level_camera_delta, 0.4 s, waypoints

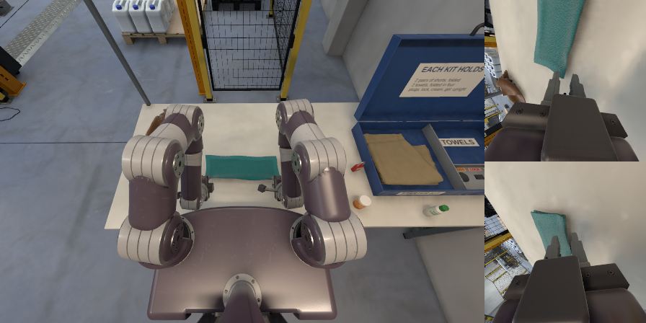R 148 810 325, -9 80 59, 6 60 -80, 24. L -156 810 327, 6 78 62, 5 62 -78, 23. Base. Head 0 62. Camera 1666, 0 88 47, 100 0 0

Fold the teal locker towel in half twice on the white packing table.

R484478506490480490503 L485474499492493499503
